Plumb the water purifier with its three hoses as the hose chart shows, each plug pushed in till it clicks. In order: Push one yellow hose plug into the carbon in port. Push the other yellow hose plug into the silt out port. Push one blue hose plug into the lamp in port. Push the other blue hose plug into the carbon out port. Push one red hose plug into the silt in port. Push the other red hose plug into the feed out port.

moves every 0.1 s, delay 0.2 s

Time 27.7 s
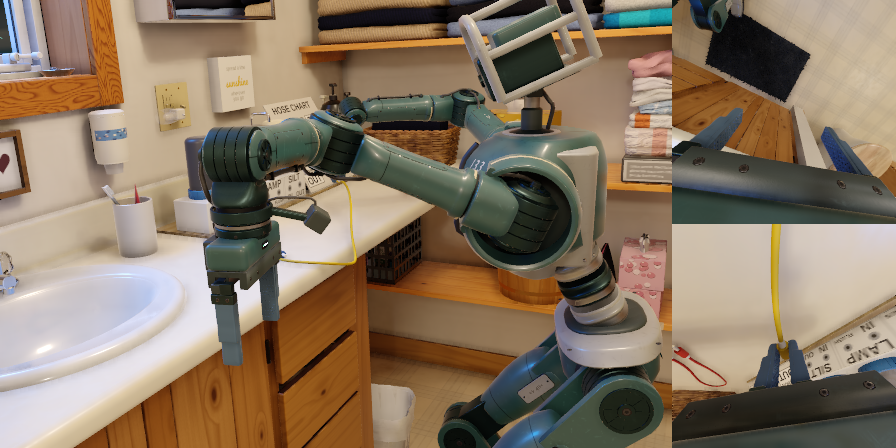C515 R500589694478586545410500456014e586544679 L470582431499600499473499404110e496536502

R488508530500481500500
R487509529501480500500
R486510526501481500500
R483511525500481500500
R480510522500483501500
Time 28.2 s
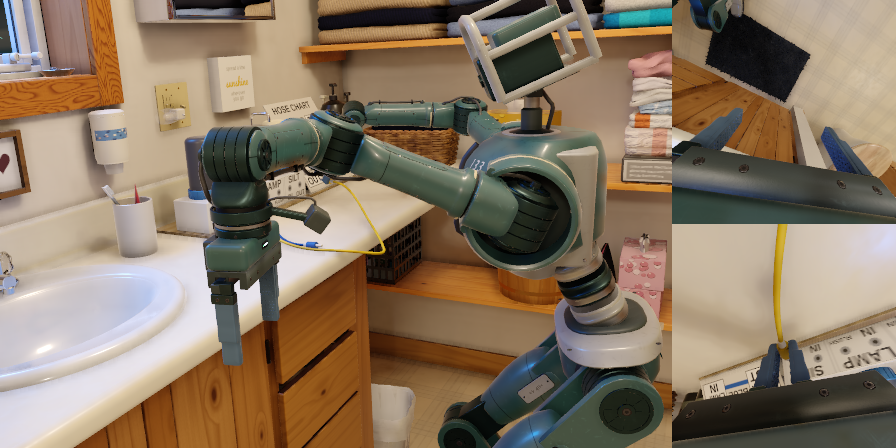C515 R494593710463586535432500427014e588550681 L470582431499600499473499404110e496536502

R480508518500488501500
R484505513501493500500e480500496
R491502507e487498497
R496501503500499500500e495499498
Re498499499
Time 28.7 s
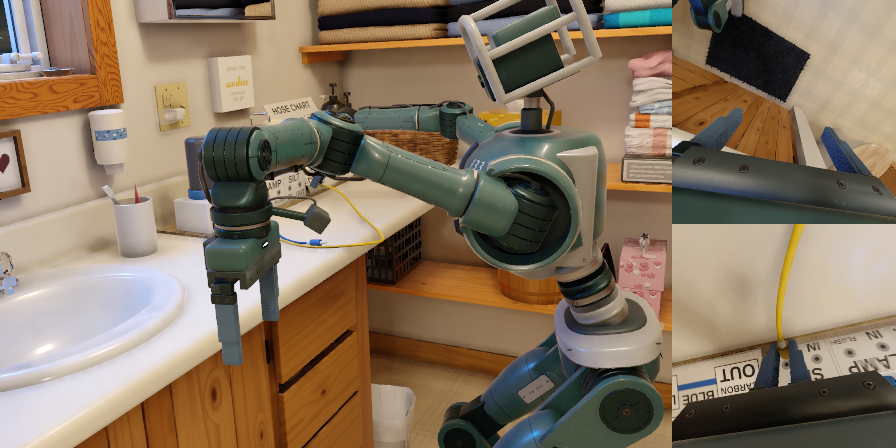C515 R484597720456586526450500414014e579552680 L470582431499600499473499404110e496536502

hold
hold
hold
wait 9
R496500505500501500500
R493500509500502500500
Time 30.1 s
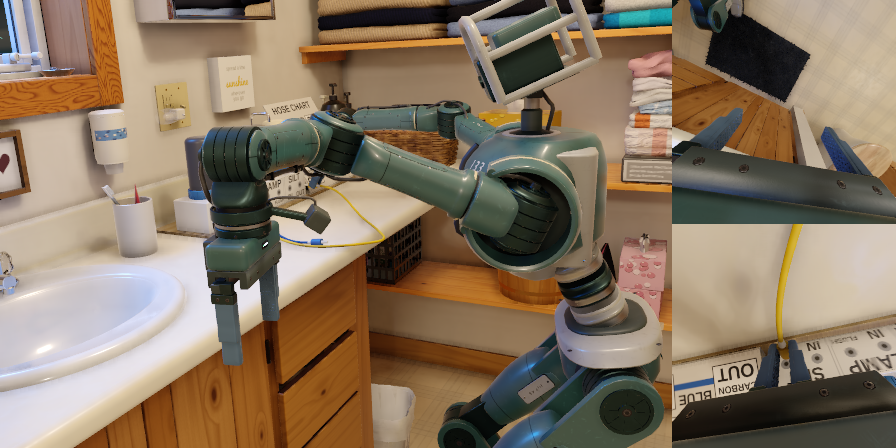C515 R484597720456586525450500413014e578551679 L470582431499600499473499404110e496536502

R492500508
R493500506
R492500505
R491500506
R494500504
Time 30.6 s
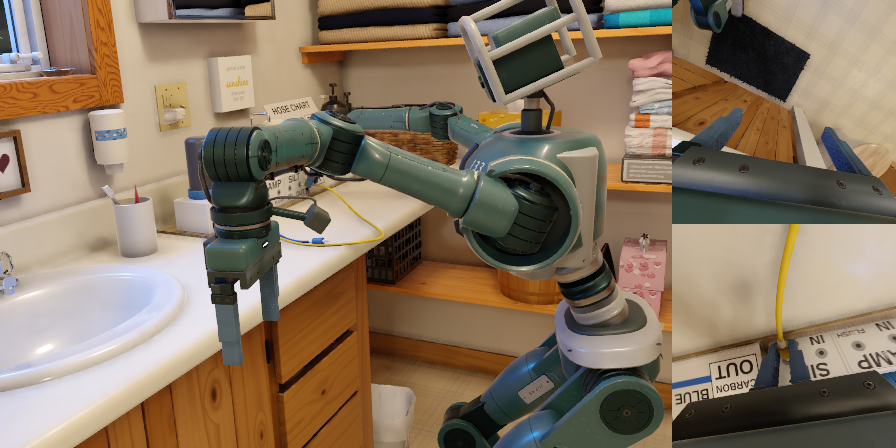C515 R481597723456586526449500414014e573552677 L470582431499600499473499404110e496536502

hold
R498499501
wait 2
R494499503
R491499505
R491499505
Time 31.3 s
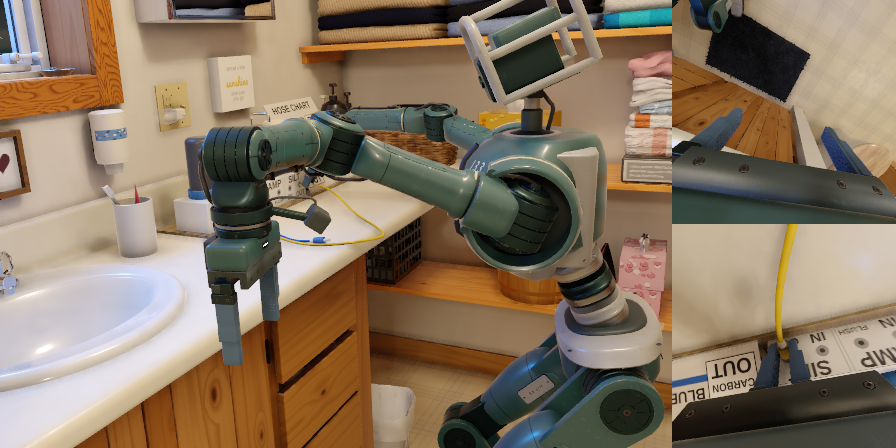C515 R479598725457587525449500414014e569552676 L470581431499600499473499404110e496536502

R490499506
R490500506
R490500506
hold
hold
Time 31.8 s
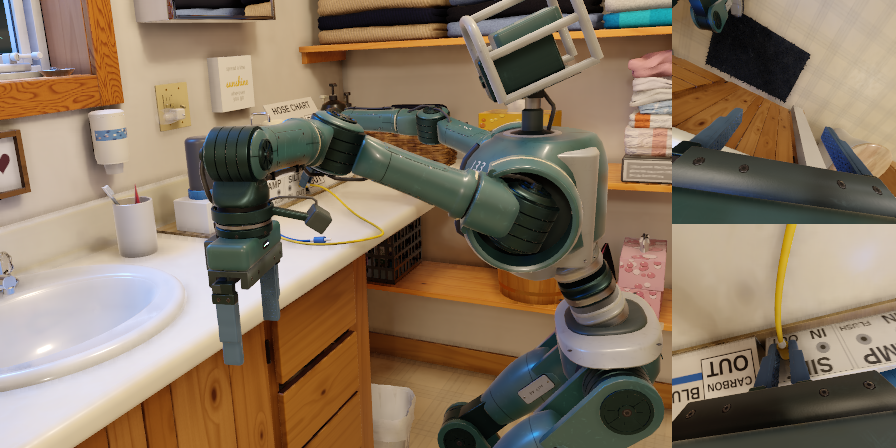C515 R477598726458588524449499414014e563553674 L470581431499600499473499404110e496536502

hold
R495499503
R498499501
R500499499
R501499499
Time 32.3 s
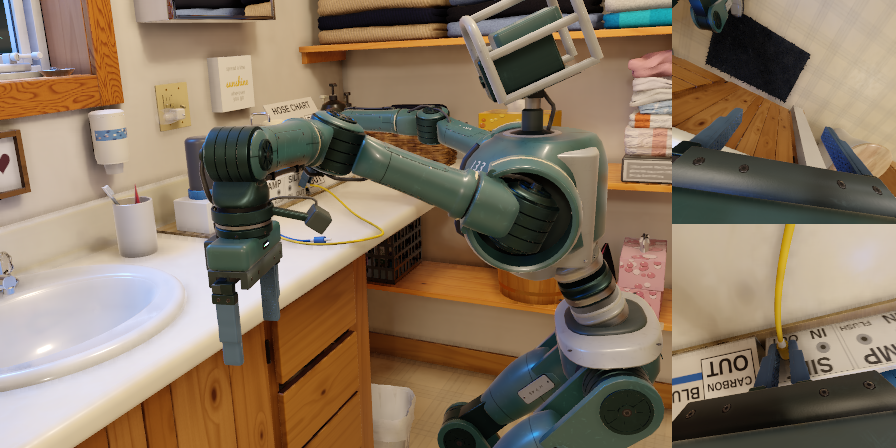C515 R476598726458587525449500414014e563553674 L470581431499600499473499404110e496536502

R501499498501500501500
hold
hold
R501499499499500500518
hold
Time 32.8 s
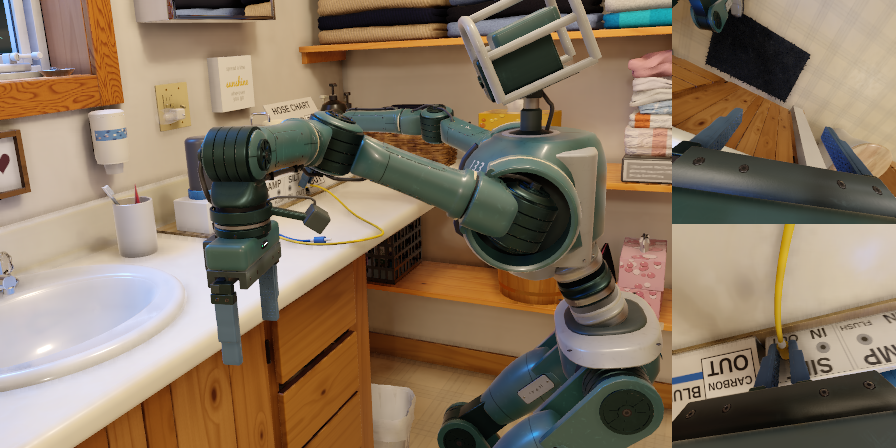C515 R476598726456586527448500414014e567553675 L470581431499600499473499404110e496536502

hold
hold
hold
hold
R500500500
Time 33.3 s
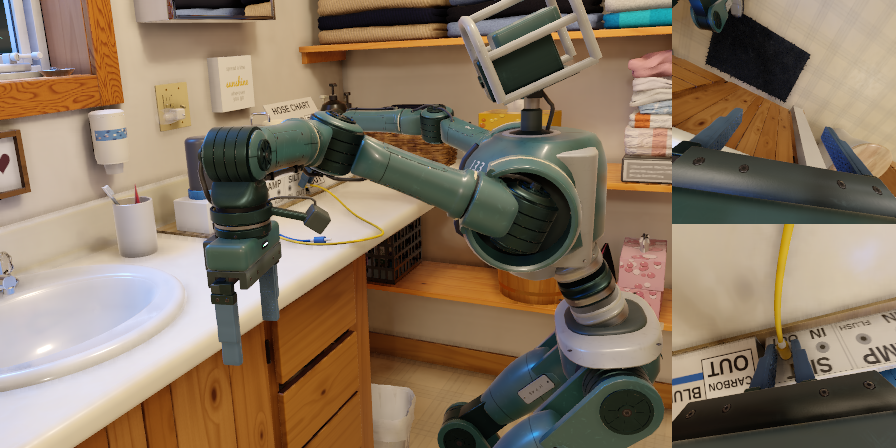C515 R477597726456586526448499415026e567553675 L470582431499600499473499404110e496536502

hold
R501498499
R505488496
R511477493500499499500
R517471486500496500500e525486506
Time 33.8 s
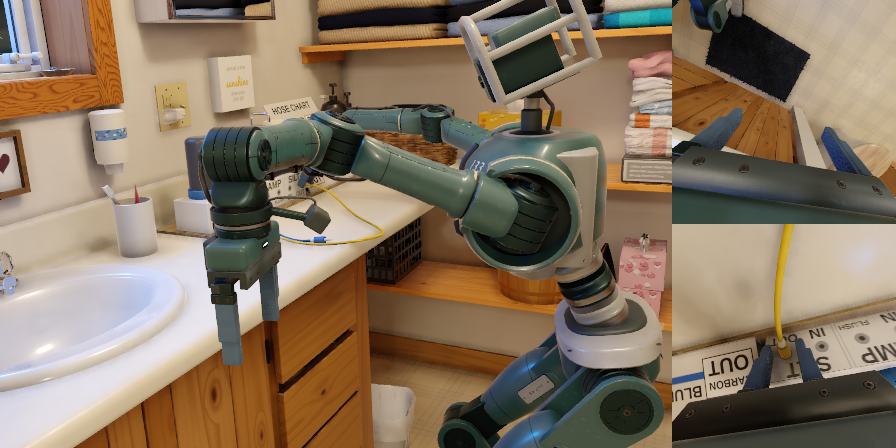C515 R477597725456586526448500414032e567553675 L470582431499600499473499404110e496536502

R522470479500492500500e534487508
R526473473500487500500e538494509
R526477468500483500500e537500508
R525481464499482499500
R524484462499482499500
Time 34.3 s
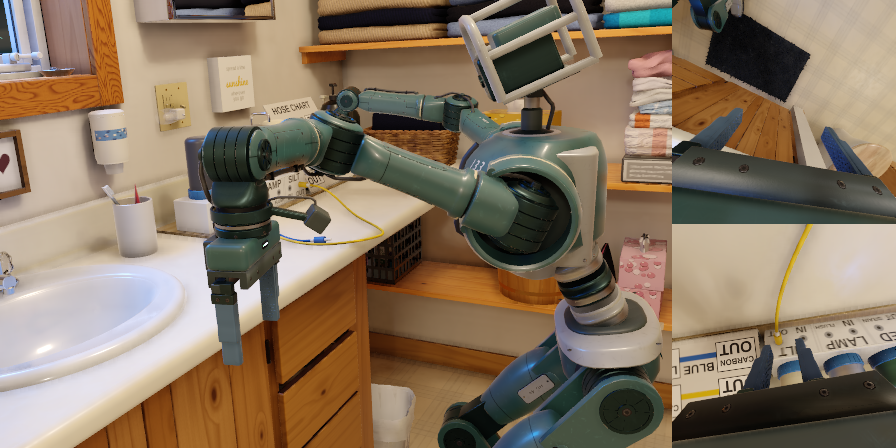C515 R488582715453586520462500408032e582547679 L470582431499600499473499404110e496536502

R523487460499481499500
R521489459500481500500
R519491458500482500500
R517492460499484499500
R511495475499490499500
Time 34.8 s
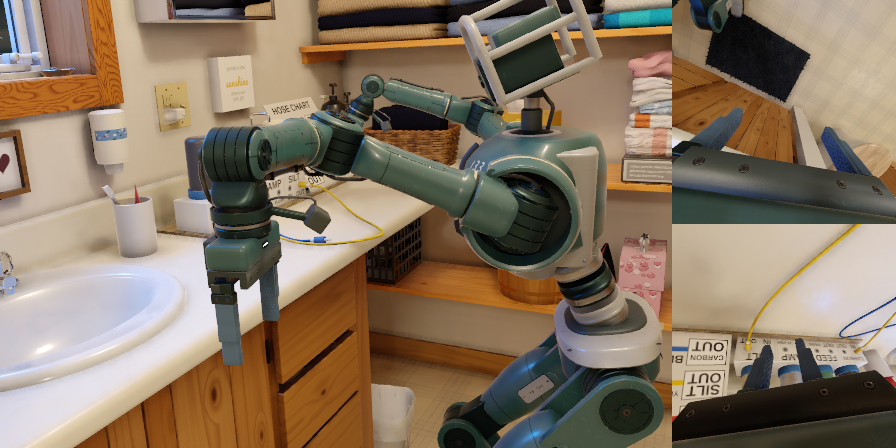C515 R501574694449586504494501400032e598551682 L470581431499600499473499404110e496536502

hold
hold
hold
B500499501
B498497508
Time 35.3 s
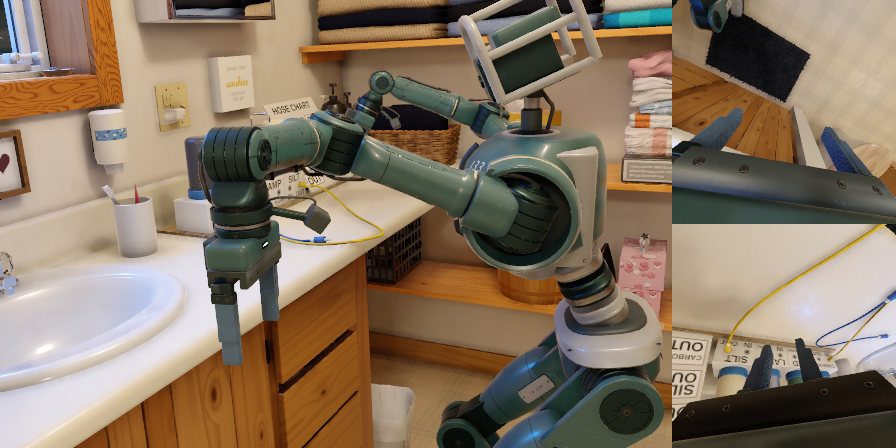C515 R505572685450586497506500400032e602554682 L470582431499600499473499404110e496536502

B496491521
B494485535
B491479549
B489474559
B489471566
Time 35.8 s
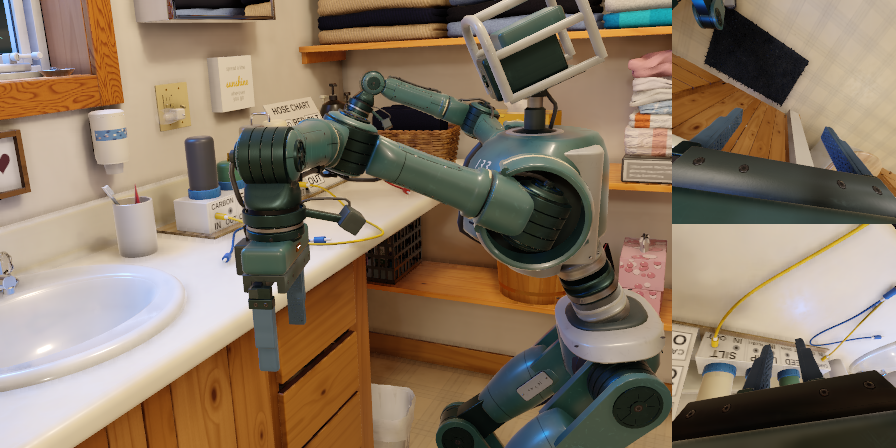C515 R497572682450586493514500401032e596553685 L482582426499600499480499402110e501536499

B488469571
B488469572
B488470570
B489472564
B491476555
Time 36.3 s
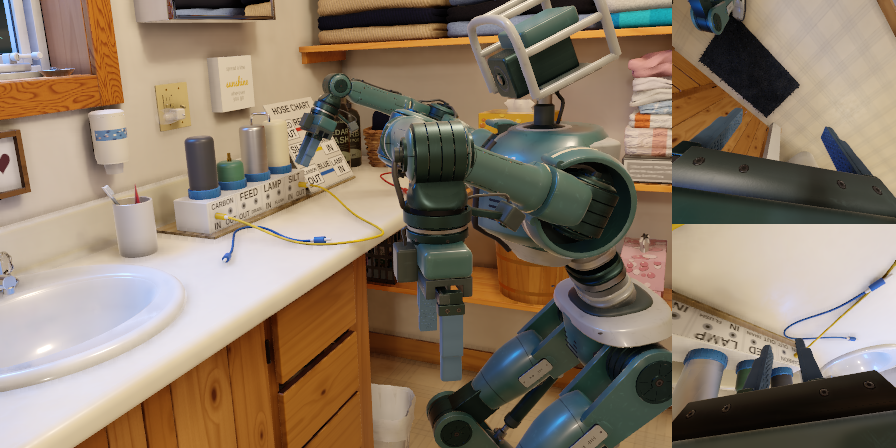C515 R476572667454586480539500408032e571553695 L527581416499600499506499400110e526536491

B493481543
B495487530
B497494515
hold
hold
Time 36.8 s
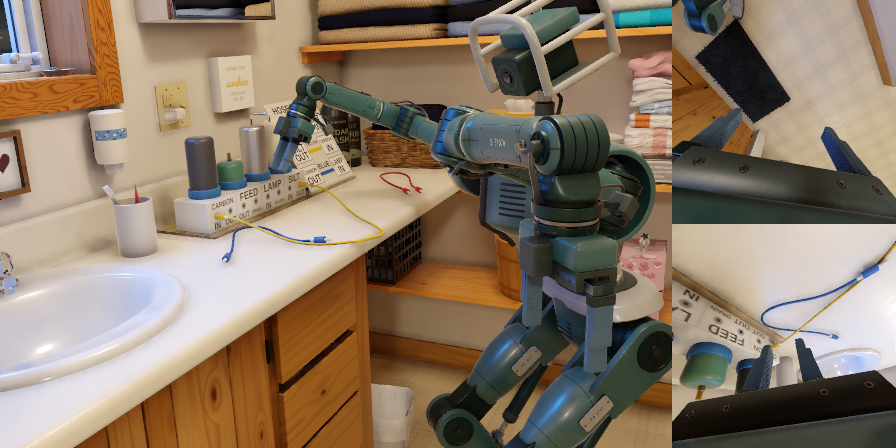C515 R464572655458586473554500416032e550553699 L557581416499600499523499403110e545536490

hold
hold
hold
R492502484500494500500
R484505467500487500500
R479507457500483500500
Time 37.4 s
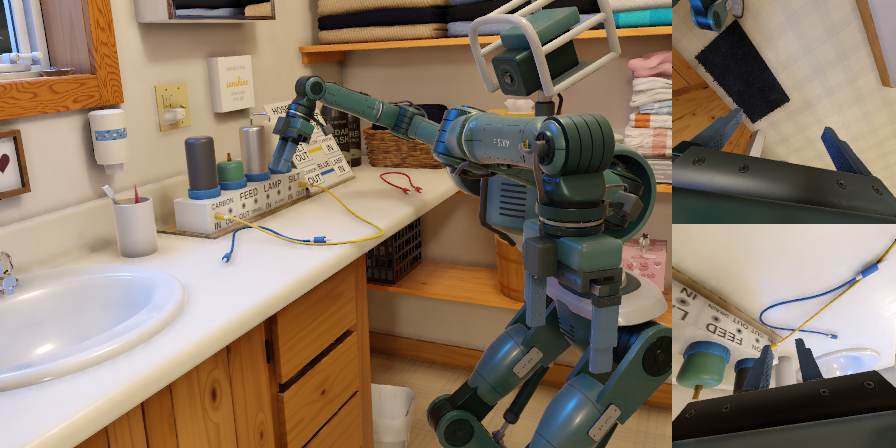C515 R464572655458586473554500416032e550553699 L557582415500600499523499403110e545536490

R478507455500482500500
R478508456500483500500
R478509455500483500500e469490470
R478510455500482500500e469493467
R477511455500482500500e468497463
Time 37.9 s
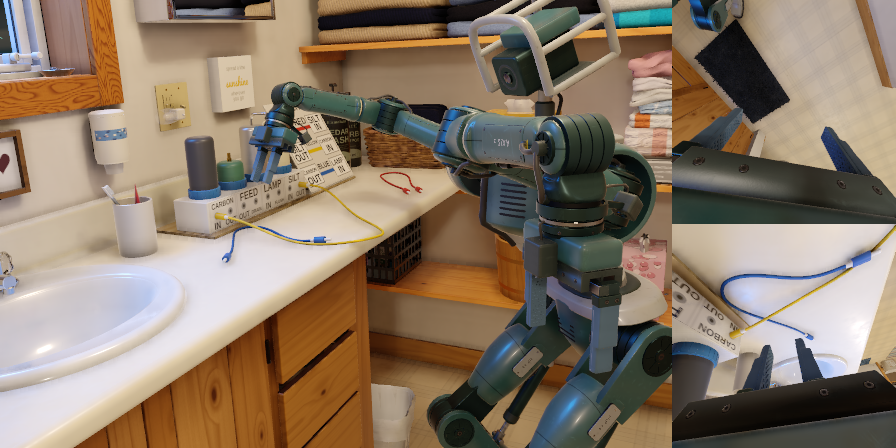C515 R453576633468587462576500435032e535547687 L557581415500600499523499403110e546536490

R478513456499482500500e468502460
R479515456499482501500e469506457
R479518458500483501500e471510453
R481521461500483500500e474513449
R486524471500485500500
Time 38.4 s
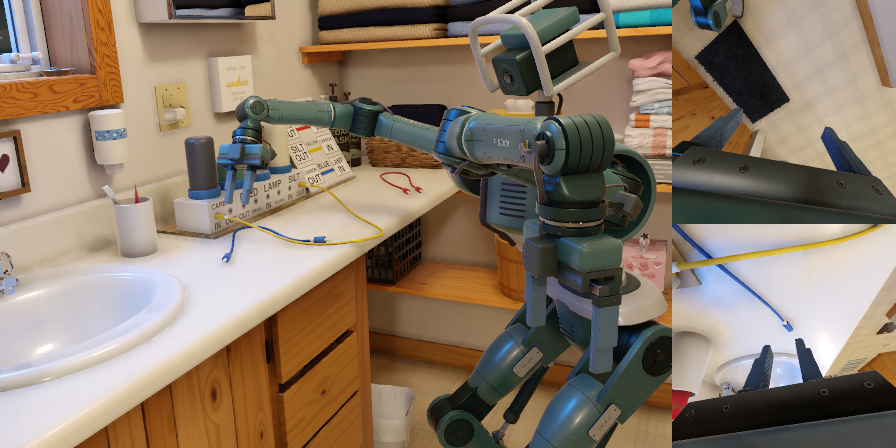C515 R442582609483587453593499464032e518546666 L557582415500600499523499403110e545536490

R491524482500488501500
R495516492500493501500
R498507497
R499501499
hold
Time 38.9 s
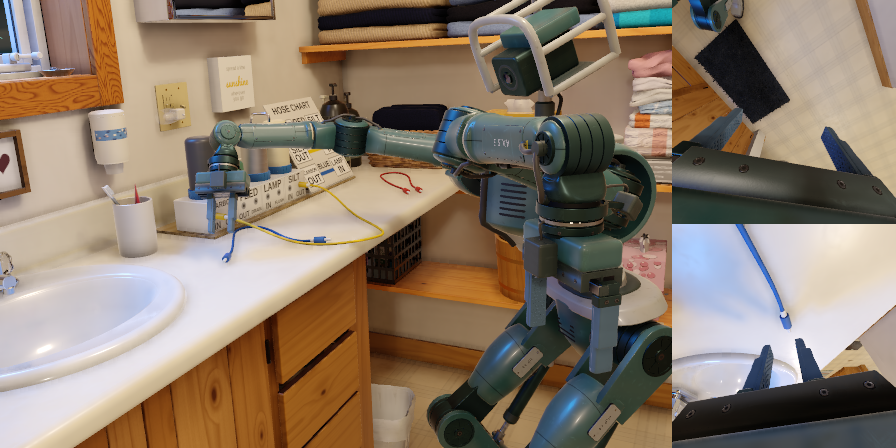C515 R435594595495587450599500489032e509554646 L557582415500600499523499403110e546536490

hold
hold
hold
R504510498499499500500
R507519495498498500500
R505523496498497500500
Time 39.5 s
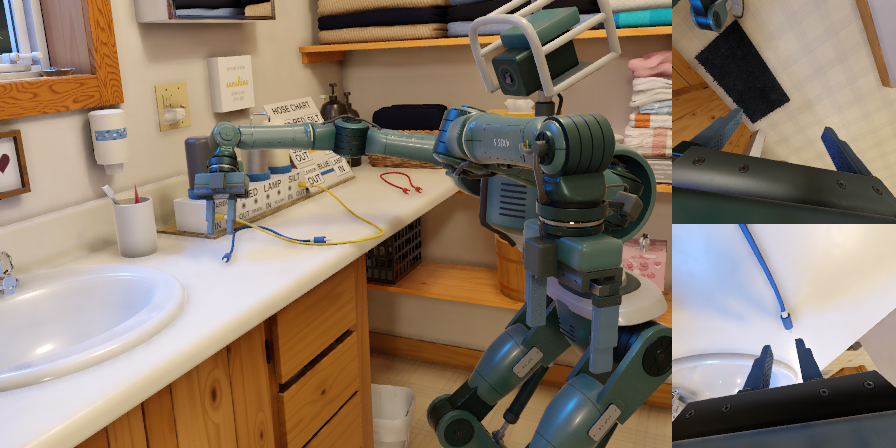C515 R435594594494586450599500489032e509554645 L557582415500600499523499403110e546536490

R502520498498498500500
R501517498498499500500
R501514499
R501512500
R500510501
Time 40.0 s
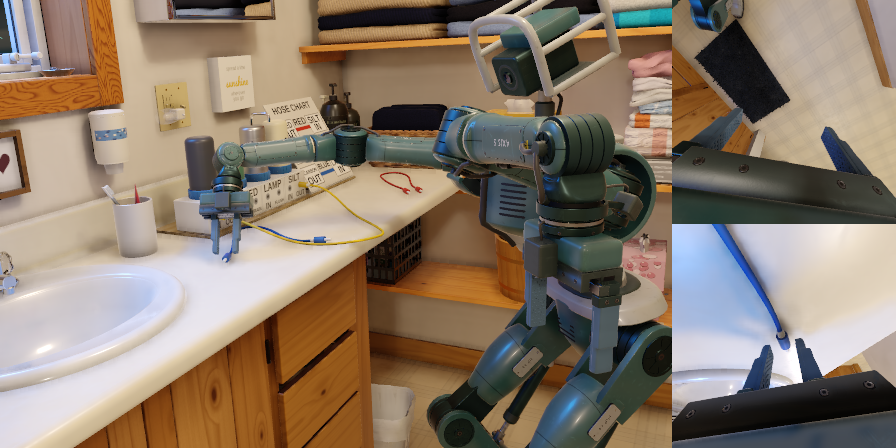C515 R437605593496585447600500492032e509560649 L557581415500600499523499403110e546536490

hold
R500503500
hold
hold
R500503500501500500468
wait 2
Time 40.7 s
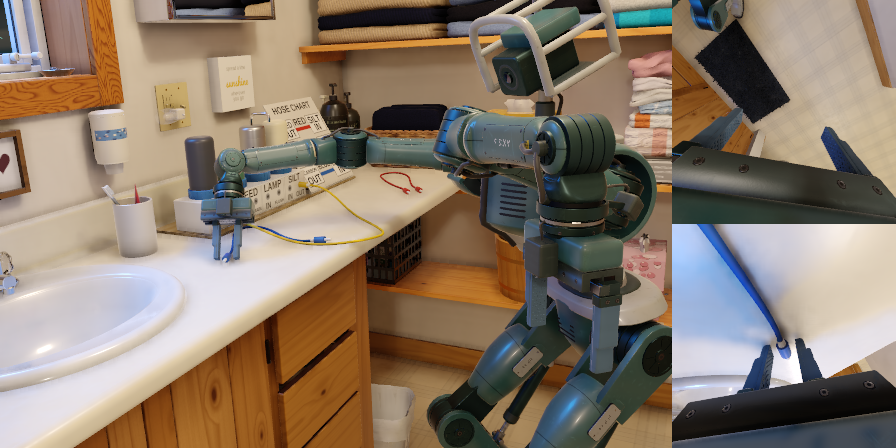C515 R437608593496584447600500492032e509562650 L557582415500600499523499403110e546536490

hold
R499503500
hold
R499497500500501500500
R500486501500505500500e502488506
R501477503500510500500e506481513
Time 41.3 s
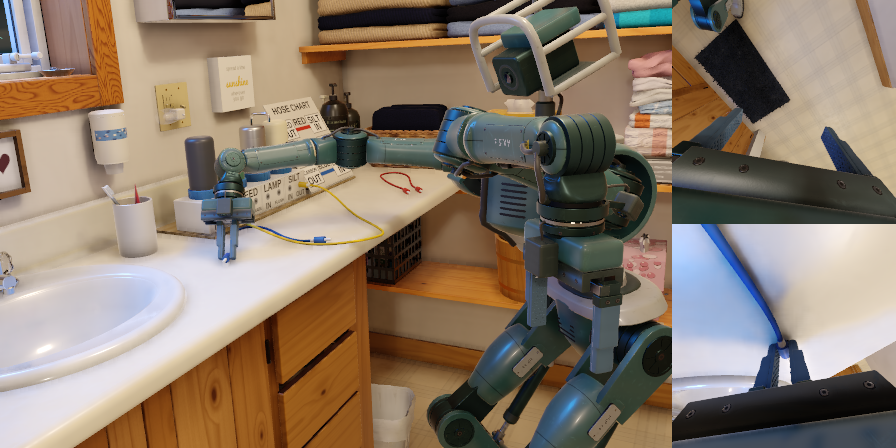C515 R437608593496585447600500492015e509561650 L557582415500600499523499403110e546536490

R503475505500515500500
R505480509500517500500
R506483512500518500500
R508486514500518499500
R509487515500518499500
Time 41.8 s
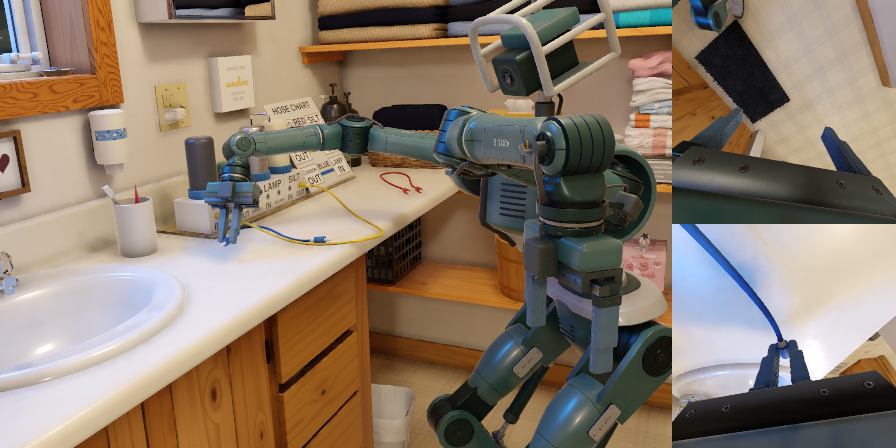C515 R438598595485585449596500472015e513554658 L557582415500600499523499403110e546536490

R509490517500518500500
R509491518500518500500
R510492518501518499500e516487517
R510493518501519499500e515488515
R509494519501519499500e515490514
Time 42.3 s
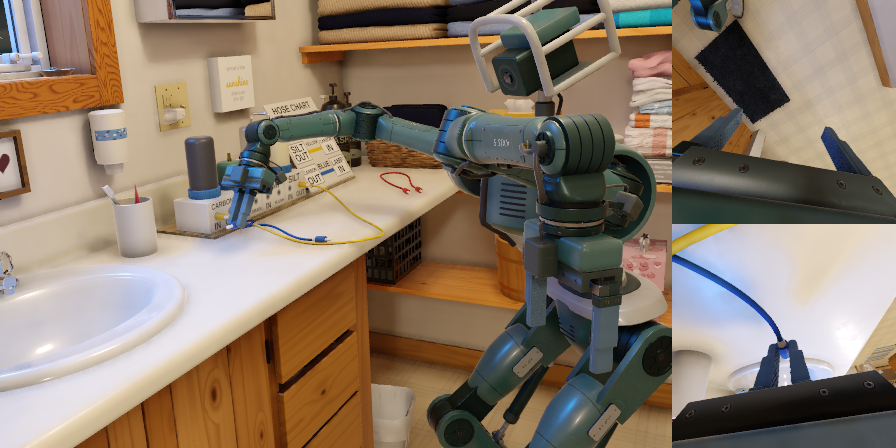C515 R443592604469585457581500441015e521548671 L557581415500600499523499403110e546536490

R509496520500519499500e515492514
R510496520500518500500e514493513
R510497519501518500500
R510497519501519499500
R510498520500519499500
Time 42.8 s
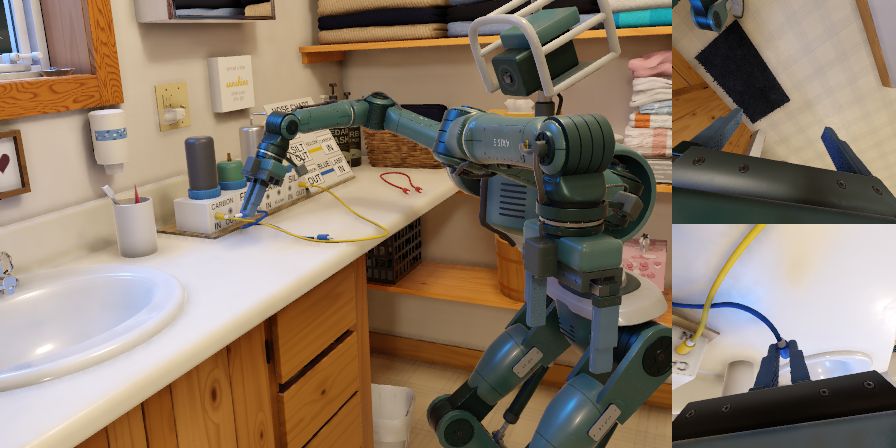C515 R448589614457585471556500417015e529542679 L557581415500600499523499403110e546536490

R509498520500518499500
R509498519500518499500
R510499519501519499500e506505508
R510499520501519500500e506504507
R509500521500518499500
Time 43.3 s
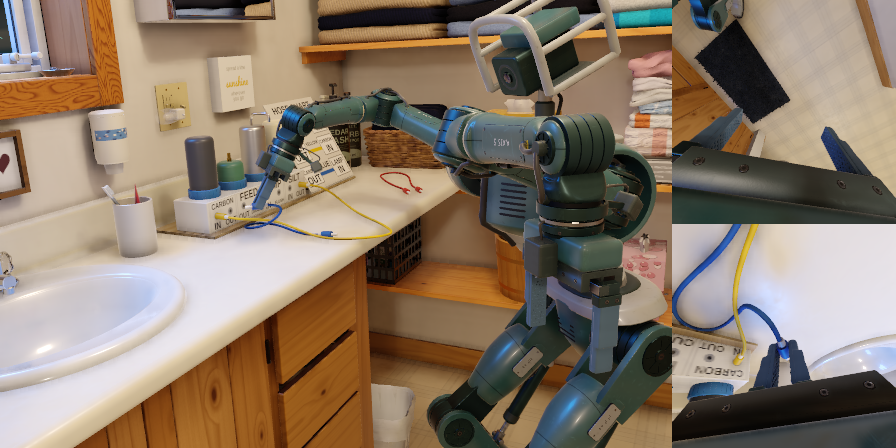C515 R453588625451586487524500403015e534541684 L557582415500600499523499403110e546536490

R509500520500518499500
R509501520500519499500
R509501520500519500500
R508501520501519500500
R508501520501518499500e502506504
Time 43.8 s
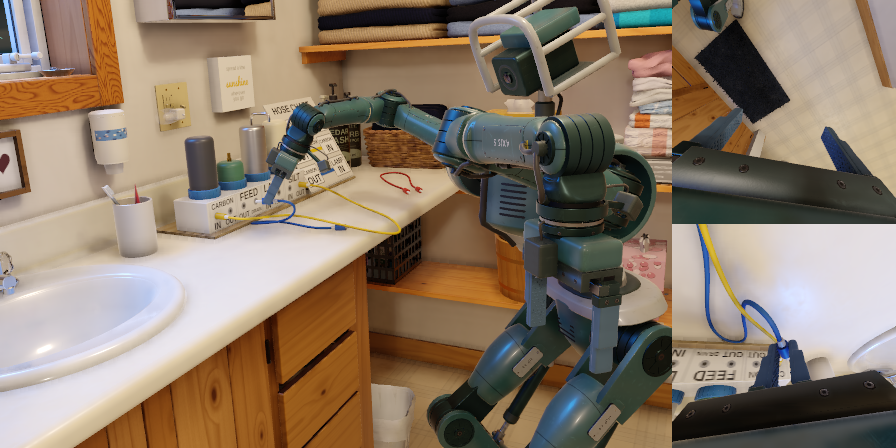C515 R458588636450587505489500401015e537543687 L557582415500600499523499403110e546536490

R508501520500518499500e502506504
R508502521500519499500
R510502526500515500500
R514505538500508500500
R515508548500503500500
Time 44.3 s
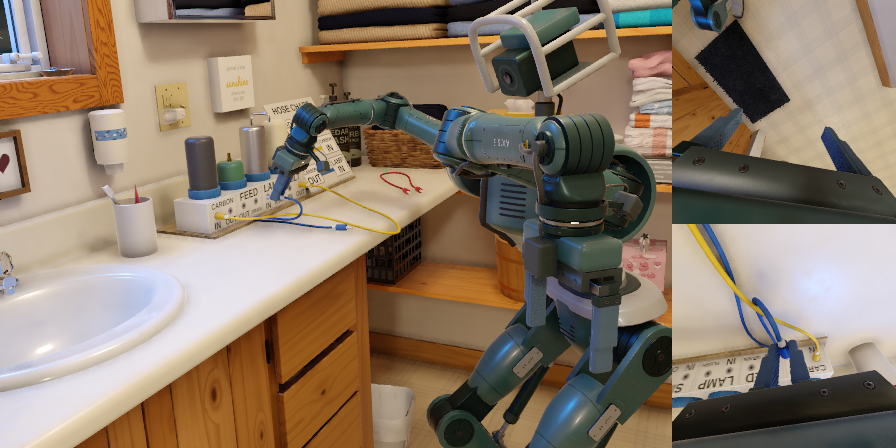C515 R462588647456587522455500411015e538544689 L557581416500600499523499403110e546536490

R513510550
R507512548
R501515547
R493514540
R486511528
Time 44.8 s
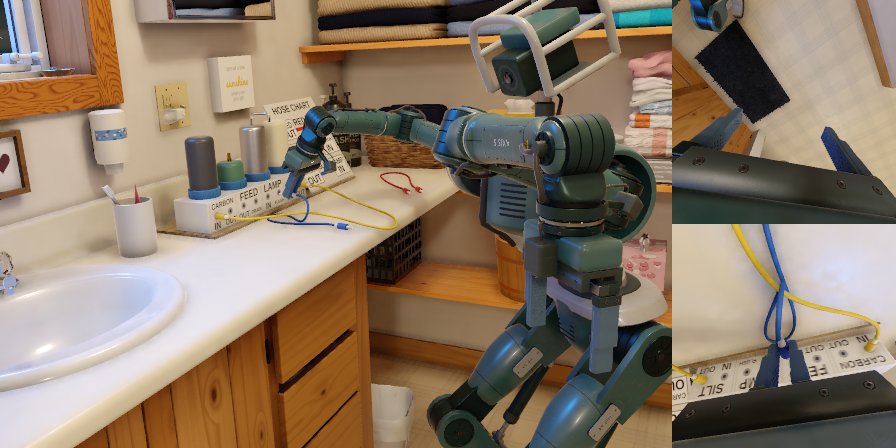C515 R468593671457587525449500414015e552557700 L557582415500600499523499403110e546536490

R486507516
R492503508
R497501503
R499500500
hold
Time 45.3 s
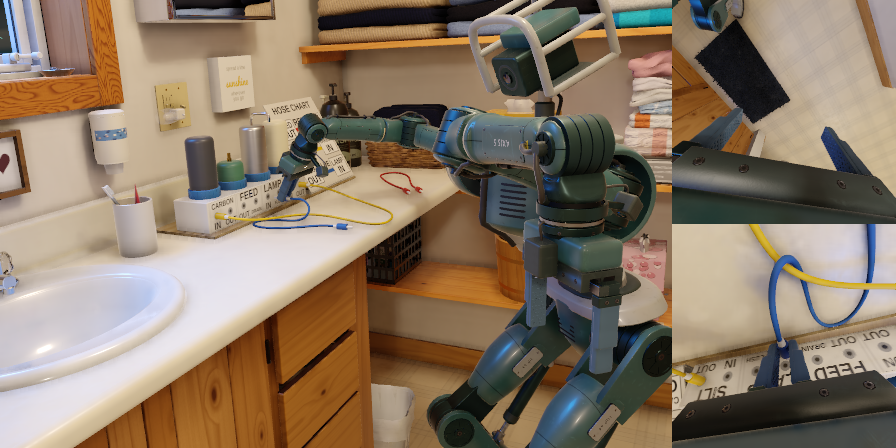C515 R463598685458587525448500414015e554560702 L557582415500600499523499403110e546536490

hold
hold
hold
R495500508
R491501514
R491501513
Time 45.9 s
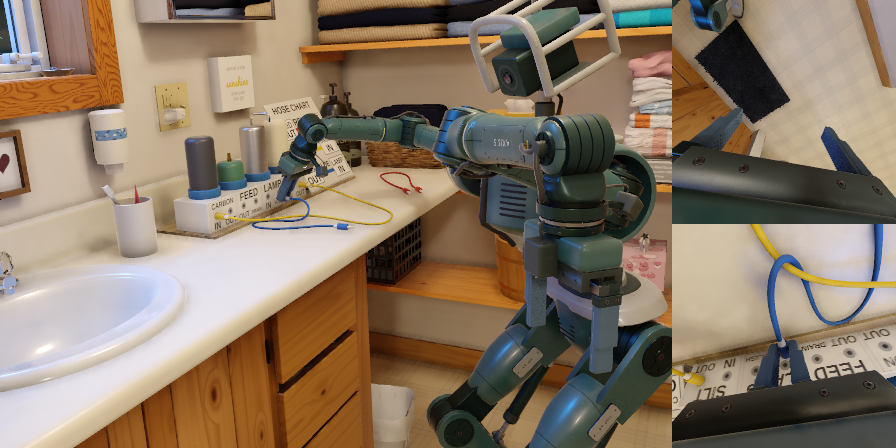C515 R463598685457587526449500414015e554560701 L557582415500600499523499403110e546536490

R492500508
R492500506
R491500505
R494500504
hold
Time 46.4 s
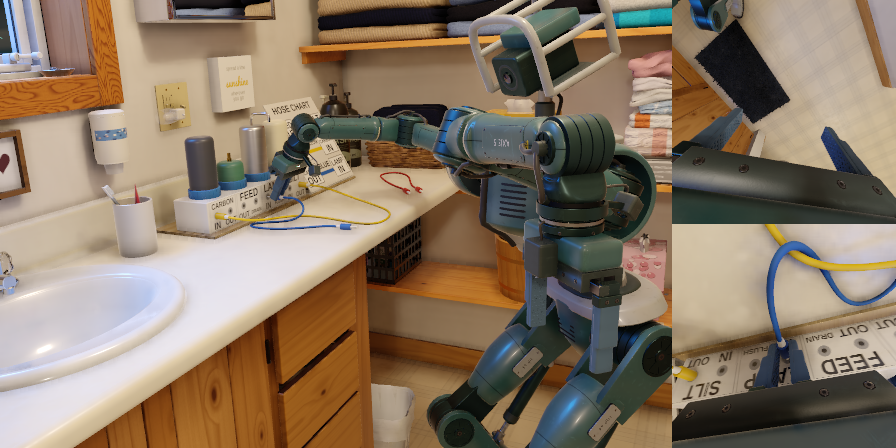C515 R458598690458587525449500414015e552559701 L557582415500600499523499403110e546536490

hold
hold
R494500504
R491500506
R490500506
